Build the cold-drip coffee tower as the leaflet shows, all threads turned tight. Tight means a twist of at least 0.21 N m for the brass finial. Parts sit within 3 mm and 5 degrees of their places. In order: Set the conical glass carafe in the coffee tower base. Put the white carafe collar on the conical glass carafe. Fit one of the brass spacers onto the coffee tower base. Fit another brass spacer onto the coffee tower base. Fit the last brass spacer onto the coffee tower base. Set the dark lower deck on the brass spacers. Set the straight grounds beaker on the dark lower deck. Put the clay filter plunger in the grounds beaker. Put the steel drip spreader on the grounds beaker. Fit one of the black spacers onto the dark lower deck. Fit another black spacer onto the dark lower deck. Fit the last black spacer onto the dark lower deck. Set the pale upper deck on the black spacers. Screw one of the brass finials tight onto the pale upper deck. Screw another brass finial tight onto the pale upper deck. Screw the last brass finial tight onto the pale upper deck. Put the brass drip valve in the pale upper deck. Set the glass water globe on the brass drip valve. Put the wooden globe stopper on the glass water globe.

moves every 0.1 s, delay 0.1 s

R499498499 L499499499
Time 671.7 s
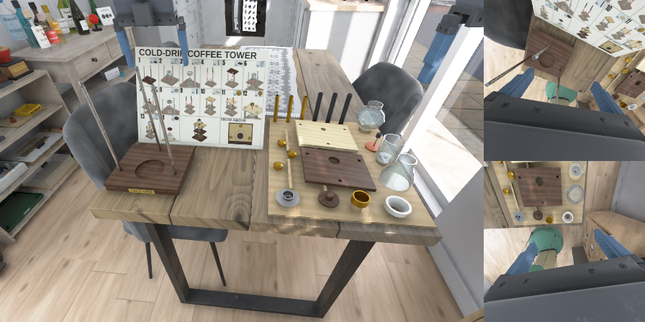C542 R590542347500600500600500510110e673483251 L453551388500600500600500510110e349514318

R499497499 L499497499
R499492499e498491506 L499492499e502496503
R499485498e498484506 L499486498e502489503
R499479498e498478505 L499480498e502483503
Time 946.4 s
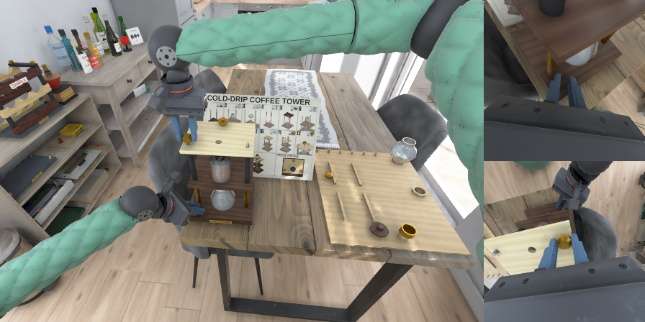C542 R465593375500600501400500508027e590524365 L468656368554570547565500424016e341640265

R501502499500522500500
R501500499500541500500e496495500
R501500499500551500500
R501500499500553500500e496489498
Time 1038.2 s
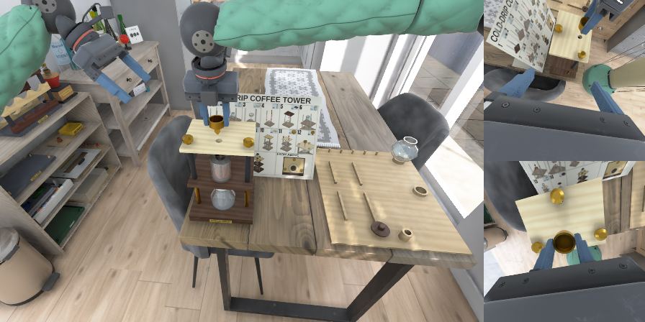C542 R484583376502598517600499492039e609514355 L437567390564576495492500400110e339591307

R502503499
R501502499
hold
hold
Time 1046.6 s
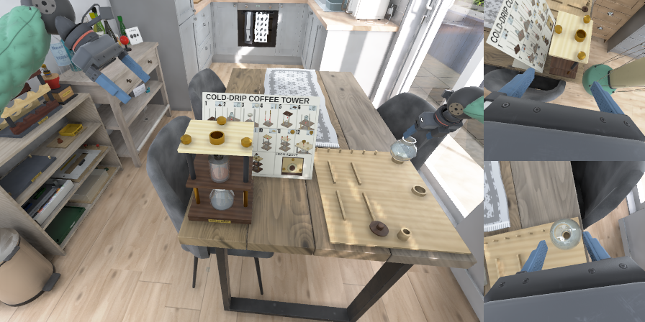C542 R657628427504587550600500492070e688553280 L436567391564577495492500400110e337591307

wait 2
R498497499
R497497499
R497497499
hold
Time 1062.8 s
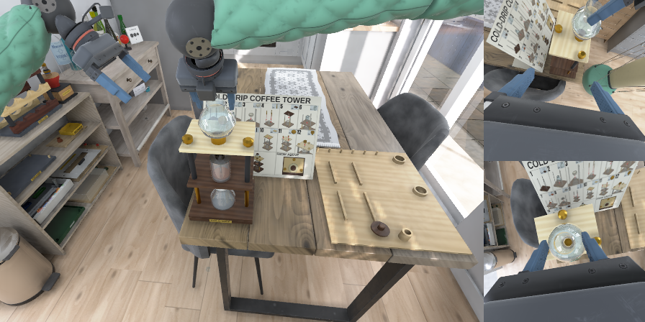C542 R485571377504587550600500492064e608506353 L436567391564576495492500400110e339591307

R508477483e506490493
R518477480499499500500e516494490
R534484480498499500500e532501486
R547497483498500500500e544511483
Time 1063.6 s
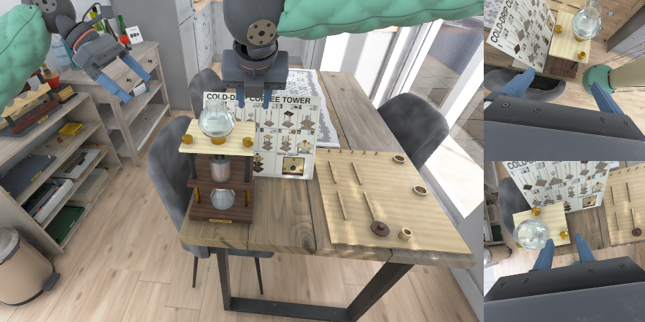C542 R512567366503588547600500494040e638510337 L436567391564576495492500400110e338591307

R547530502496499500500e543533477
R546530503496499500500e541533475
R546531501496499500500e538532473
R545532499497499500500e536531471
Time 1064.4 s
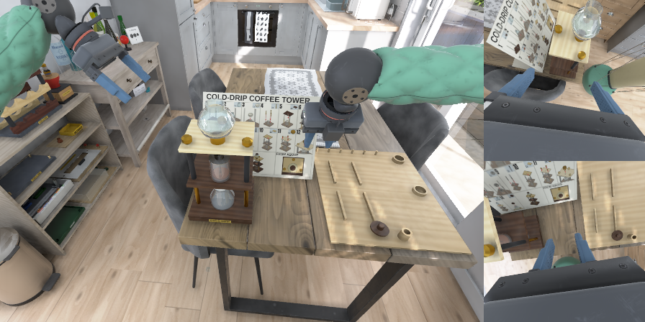C542 R548593367501593537600500497040e669534313 L436567391564576495492500400110e338591307

R542534488495499499500e526524463
R542534487495499500500e524521460
R541534485496499500500e520521460
R542534484496499500500e519521458
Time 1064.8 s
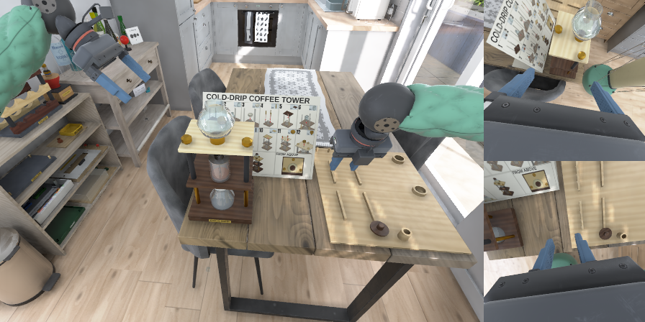C542 R567609362500595530600500499040e682545295 L436567391564576495492500400110e338591307

R541534484496499500500
R541534484496499500500
R540534484496499500500
R540535484495499499500
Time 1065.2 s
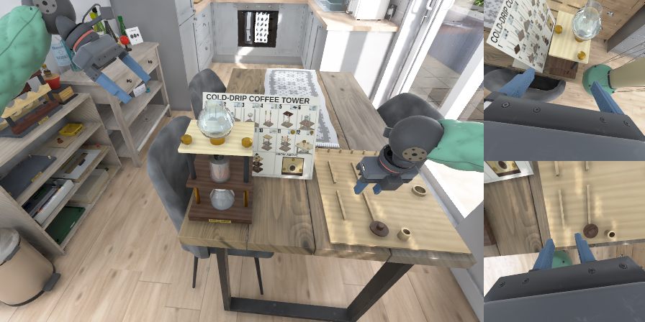C542 R585624356499597525600501501040e690554274 L436567391564577495492500400110e337591307

R537536485495499499500
R531534489497499500500
R521529493498499500500
R510521497
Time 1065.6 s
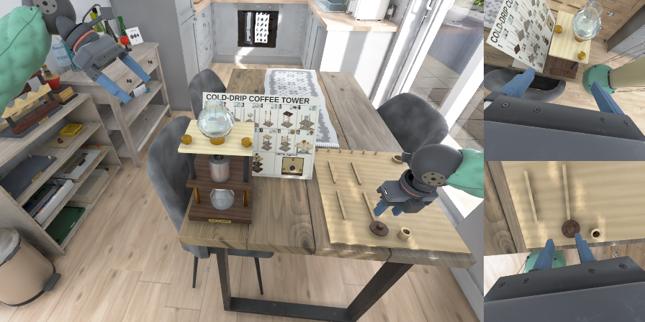C542 R601640351499598518600501502040e693559258 L436567391564577495492500400110e337591308

R503509500
R500501500
hold
R499498498
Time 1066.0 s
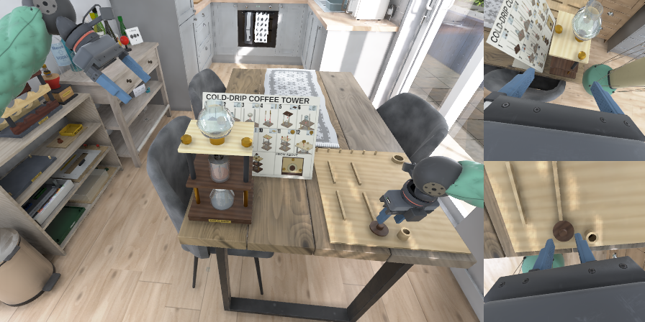C542 R604646350499598517600501503040e694559257 L436567391564577495492500400110e337591308

hold
hold
hold
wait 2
R497498499
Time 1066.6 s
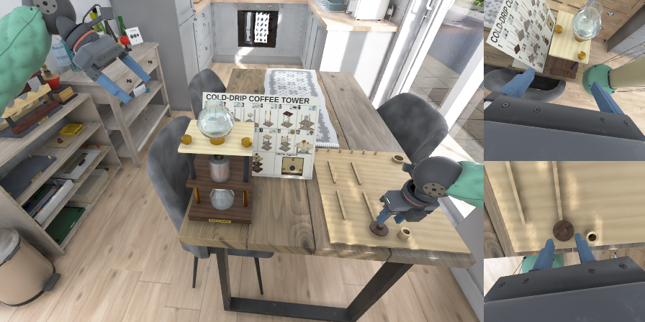C542 R604646350499598517600500503040e694559257 L436567391564577495492500400110e337591308

hold
hold
hold
R499501500
R498504501
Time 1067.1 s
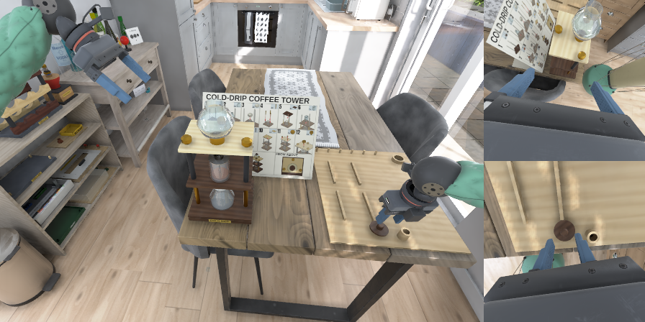C542 R603646350499598517600500503040e694559257 L436567391564577495492500400110e337591308

R498510502
R497515502
R498517502
R499516502
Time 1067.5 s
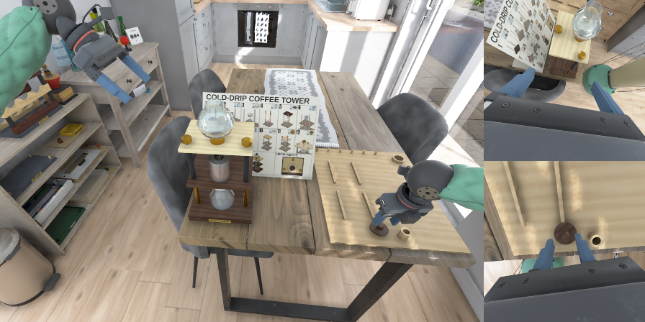C542 R602651351499598517600501503040e693560261 L436567391564577495492500400110e337591308

R499511501
R499506500
R500502500
hold
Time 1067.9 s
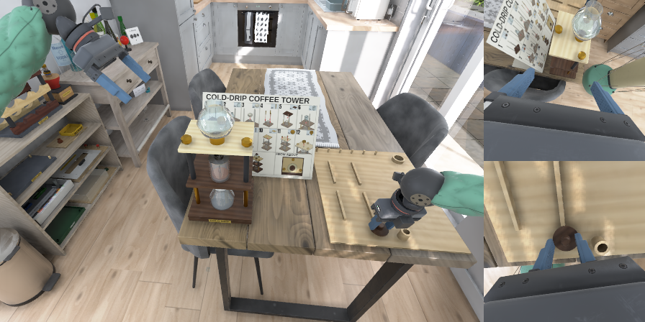C542 R602657352499598517600500503040e692560263 L436567391564577495492500400110e337591307

hold
R499498499501500500471
hold
hold
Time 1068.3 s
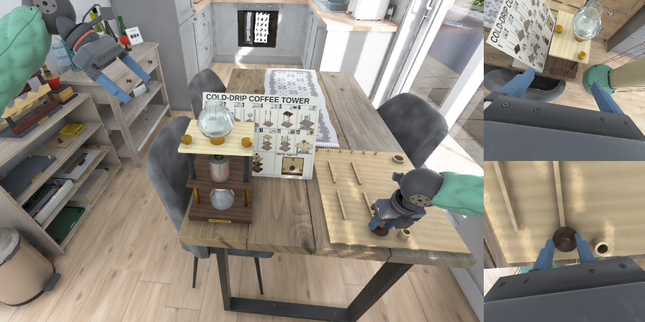C542 R602657352499598518600500503040e692560263 L436567391564577495492500400110e337591308

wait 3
R499498499500500500494
hold
hold
R499490499
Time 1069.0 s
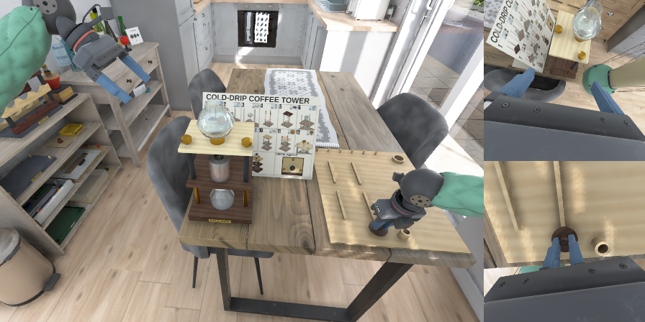C542 R602657352499598518600501503017e692560263 L436567391564577495492500400110e337591308

R496480500
R486468501
R475460502
R466457503e492489534 Le503502503
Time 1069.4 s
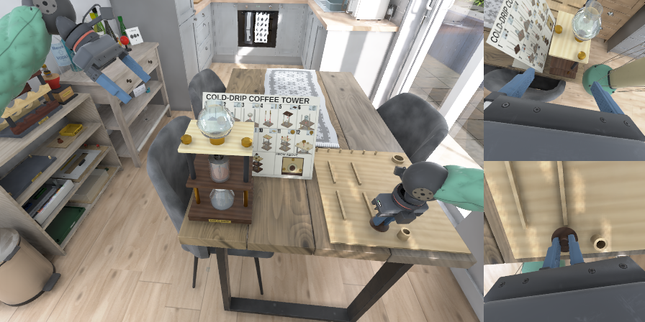C542 R600650352499598518600501503017e692559263 L436567391564577495492500400110e337591308

R460458504
R457457505500499500500
R456458505
R460462505
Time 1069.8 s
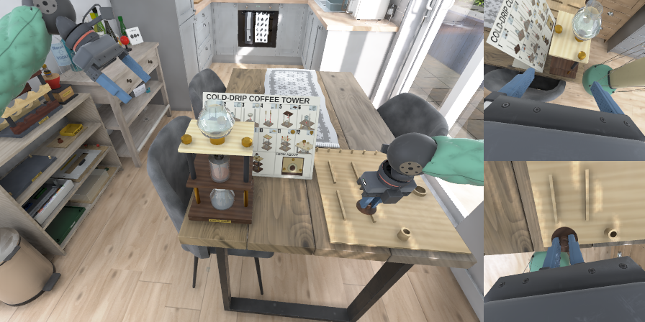C542 R584632354499598518600500504017e689554277 L436567391564577495492500400110e338591308

R460461505500499500500e478479548
R458459505e475475550
R459459506e474475547
R459460507e473475545
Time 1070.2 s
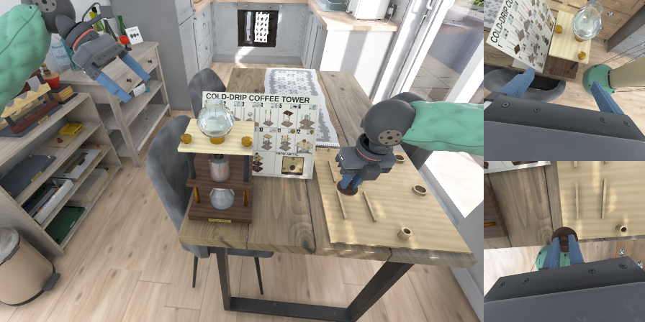C542 R565613357499598518600500504017e679543300 L436567391564577495492500400110e338591307

R461461507500499500500e471475542
R460459507
R460458508500499500500
R461459508
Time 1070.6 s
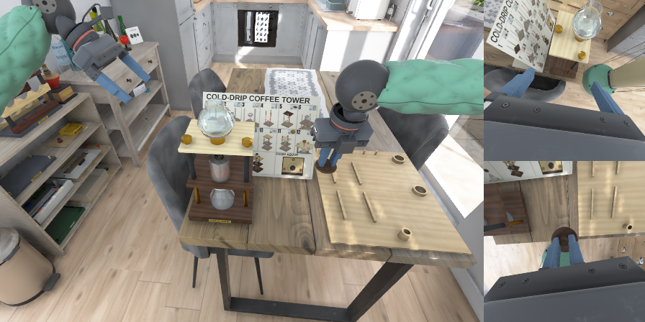C542 R548596361499598518600500505017e667531316 L436567391564577495492500400110e338591307

R461460508500499501500e467473532
R459461508
R459461508500499500500
R458464509
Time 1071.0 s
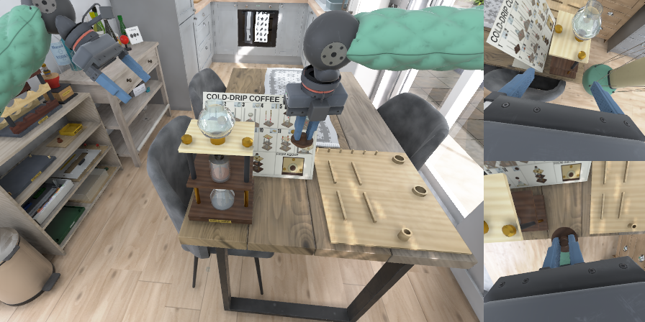C542 R533581364499598518600500507017e656522325 L436567391564576495492500400110e338591307

R456464510e457475529
R456468510500499500500e457476526
R455470511e455481526
R453475512501499501500e453485526
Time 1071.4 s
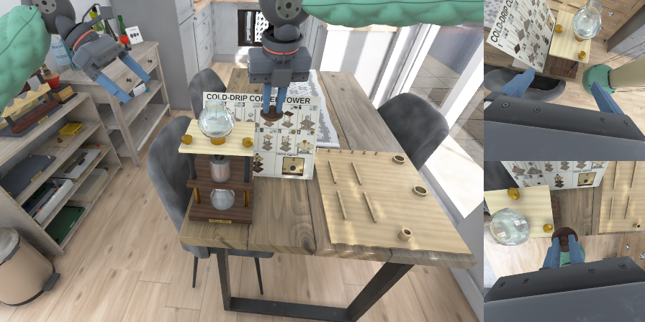C542 R514567368499599517600500508017e639510336 L436567391564576495492500400110e338591307

R452479512501499501500e451487525
R452484512e451491524
R455491511500499500500e453495522
R471501507e468501516
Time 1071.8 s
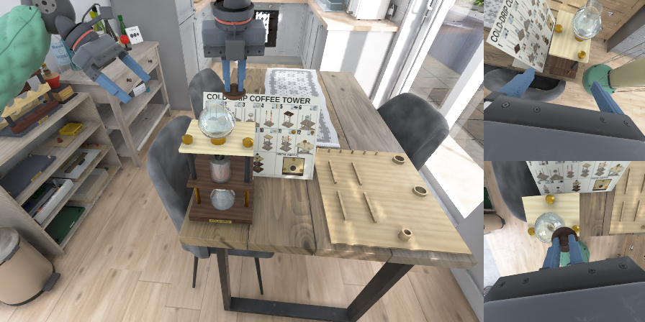C542 R493558374499598518600500509017e619503346 L436567391564576495492500400110e338591307

R486508503
R497508501
R501506499
R502503499
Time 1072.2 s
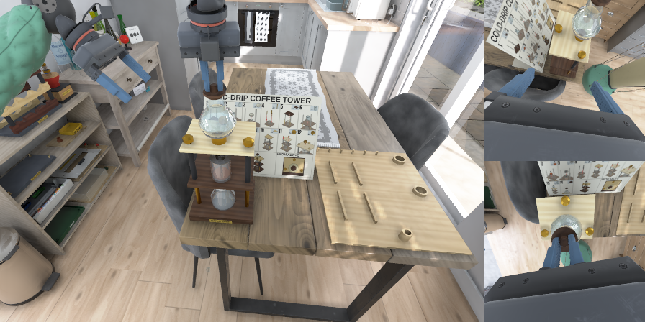C542 R484560376499599517600500510017e611503350 L437567390564576495492500400110e339591307

R501502499
hold
hold
hold
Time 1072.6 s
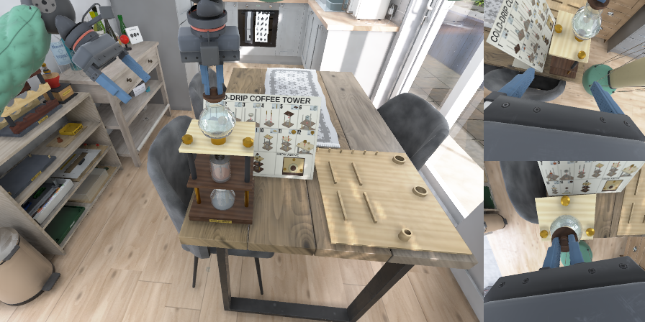C542 R484562377499598517600500510017e610504350 L436567391564576495492500400110e339591307

hold
hold
hold
hold
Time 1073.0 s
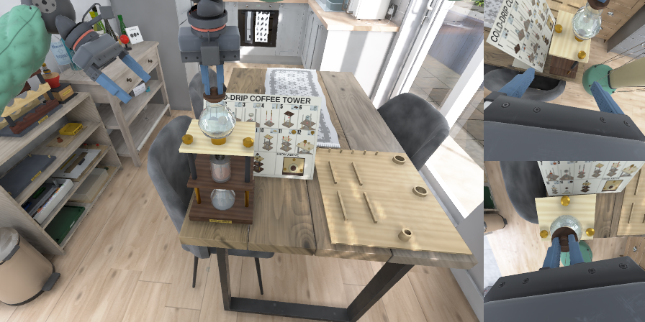C542 R484562377499598517600500510017e610504350 L436567391564576495492500400110e338591307

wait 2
R502499498
R503499498
hold
R502499499
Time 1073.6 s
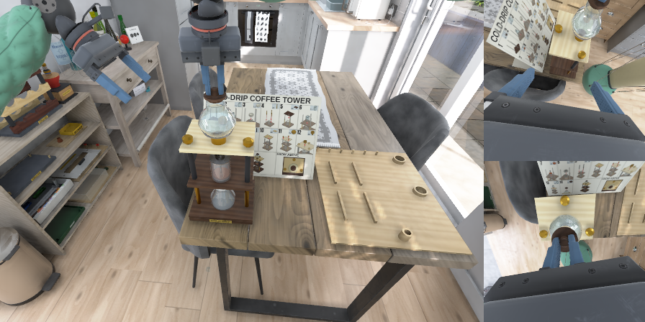C542 R485562376499598517600500510017e611504350 L436567391564576495492500400110e339591307

hold
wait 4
R501500498
R501501498501500501500
R501503499
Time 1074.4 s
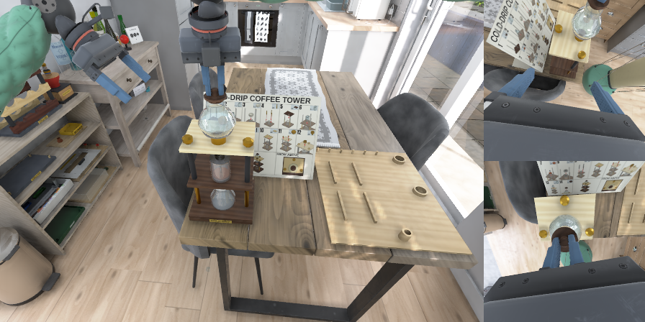C542 R485562376498598518600500510017e611504350 L436567391564576495492500400110e339591307

R502503499
R501504499
R501504499
hold
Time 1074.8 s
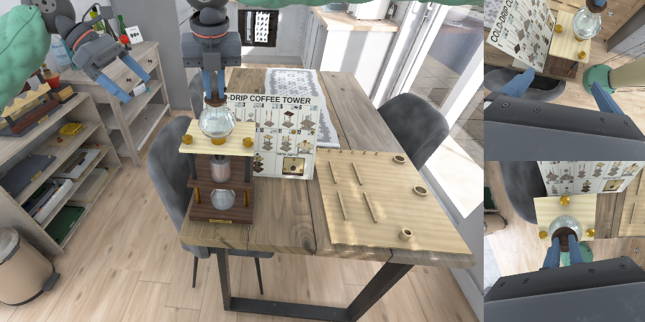C542 R485564376498598518600500510017e611505351 L436567391564576495492500400110e338591307

hold
hold
R501501498
R501503498500500500515
hold
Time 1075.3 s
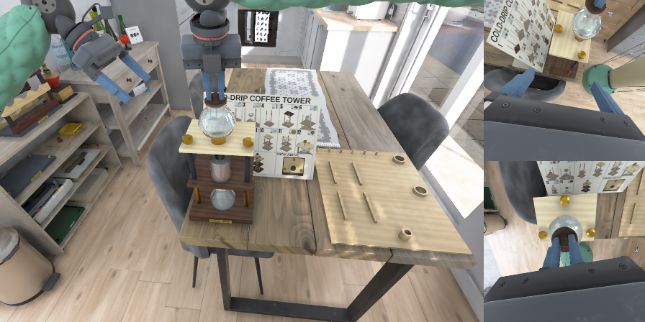C542 R485566376498598518600500510017e611506351 L436567391564576495492500400110e339591307

hold
hold
hold
hold
R501492498
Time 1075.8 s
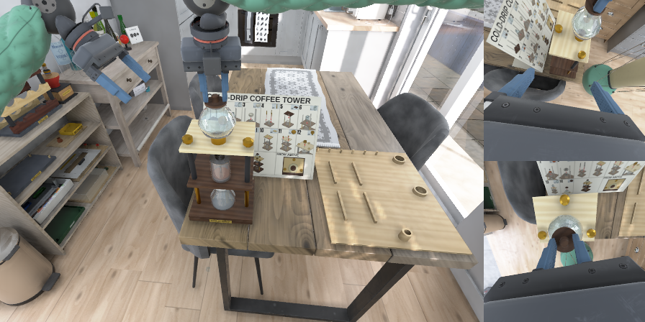C542 R485566376498598518600500510032e611506351 L436567391564576495492500400110e339591307

R502484496
R504475493e499491496
R507469490500500500540e502488493
R517469483500500500540e511491490
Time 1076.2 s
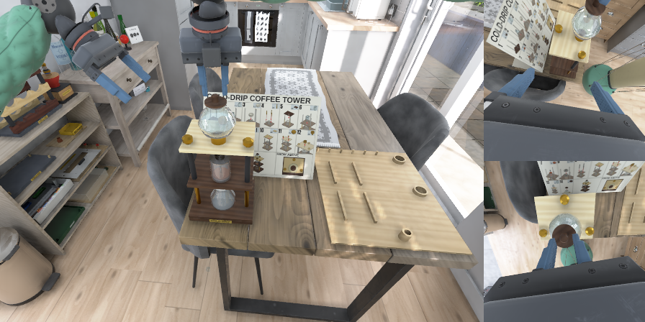C542 R485559374498598518600500510032e613501348 L436567390564576495492500400110e339591307

R528473475500500500540e523494486
R535479472500500500540e530498483
R538485470500500500523e532502482
R537489471e532504482
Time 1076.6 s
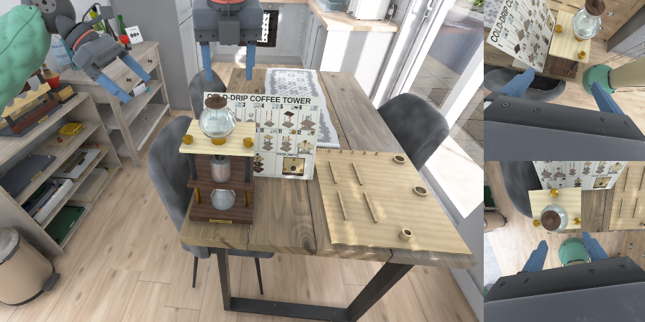C542 R495549366498598518600500510075e622498342 L436567391564576495492500400110e339591307

R535490473e530505483
R526493480e522505487
R516496487
R508498493
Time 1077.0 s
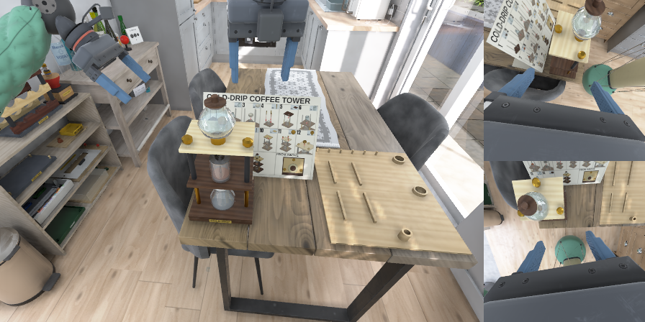C542 R509545355498598519600500510080e635499333 L436567391564576495492500400110e338591307

hold
hold
hold
hold
